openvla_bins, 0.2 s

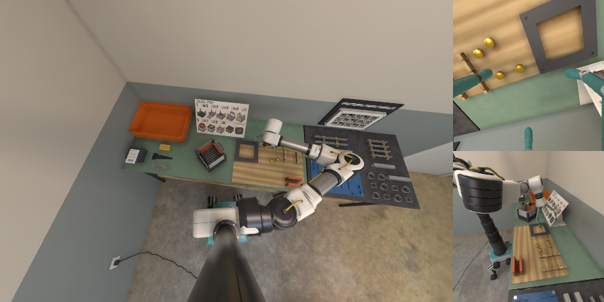R 288 -85 1100, 12 15 98, -56 -81 19, 137, tips 0 -75 200, 65 38 200, -64 37 200. Base. Camera 1975, 0 -39 -92

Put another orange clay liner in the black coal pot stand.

162 151 124 128 122 115 201 128 128 128 128 128 128 128 128 128 128 128 128
